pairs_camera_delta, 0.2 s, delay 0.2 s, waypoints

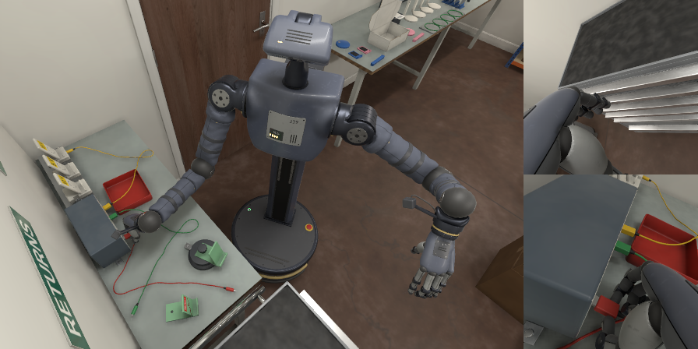R -500 237 1147, -28 73 62, -64 -63 45, 6, tips 18 32 107, 18 62 108, 6 44 74, -10 40 66, -21 39 60. L 412 259 809, -4 61 80, 31 -75 59, 96, tips 15 12 123, 21 -106 124, 4 -106 125, -13 -107 122, -28 -104 102. Base. Camera 1107, 4 -61 -79

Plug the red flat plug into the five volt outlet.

R: position x=+0 y=+0 z=+0 rotation rx=+0.2 ry=+0.0 rz=-0.1 grip=-6 thumb thumb_x=+3 thumb_y=+28 thumb_z=-19 index index_x=+6 index_y=-26 index_z=-20 middle middle_x=+0 middle_y=+0 middle_z=-2 ring ring_x=+0 ring_y=+0 ring_z=-2 little little_x=+0 little_y=+0 little_z=-2 | L: position x=+0 y=+0 z=+0 | base forward=+0 left=+0 turn_left=+0.0
